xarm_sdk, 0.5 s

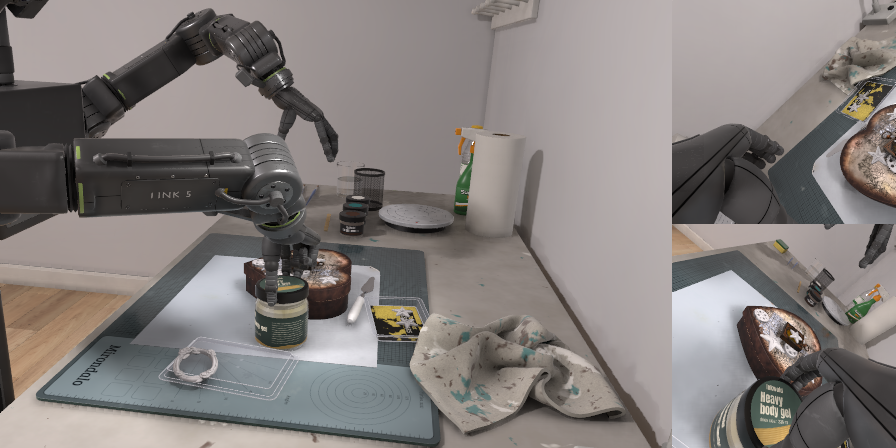R 578 -180 86, 0 0 -100, 13 99 0, 65, tips 12 -1 104, 20 77 105, 5 78 105, -9 35 48, -18 34 43. L 554 98 218, 0 0 -100, -100 0 0, 81, tips 13 10 103, 18 -89 104, 3 -90 105, -11 -90 102, -24 -88 86. Camera 720 -884 397, -10 95 -29, 99 12 5
right.set_servo_cartesian([577.8, -180.2, 85.8, -180.0, 0.0, 172.4])
right.set_gripper_position(690)
right.move_thumb(12.5, -0.6, 104.5)
right.move_index(20.3, 77.4, 105.3)
right.move_middle(4.7, 77.6, 105.1)
right.move_ring(-8.7, 34.8, 47.5)
right.move_little(-18.0, 34.2, 43.4)
left.set_servo_cartesian([553.7, 98.0, 218.1, 179.9, 0.1, -90.0])
left.set_gripper_position(850)
left.move_thumb(12.6, 10.4, 103.3)
left.move_index(17.7, -89.0, 104.3)
left.move_middle(3.3, -89.5, 105.3)
left.move_ring(-10.5, -90.1, 102.1)
left.move_little(-23.7, -87.9, 85.7)

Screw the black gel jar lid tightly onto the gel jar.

right.set_servo_cartesian([577.4, -179.9, 80.4, -180.2, 0.0, 194.4])
right.set_gripper_position(531)
right.move_thumb(14.5, 38.8, 99.1)
right.move_index(18.3, 55.3, 104.2)
right.move_middle(4.9, 57.5, 102.1)
right.move_ring(-8.4, 34.5, 48.0)
right.move_little(-17.6, 34.2, 43.4)
left.set_servo_cartesian([553.8, 98.1, 218.1, 179.9, 0.1, -90.0])
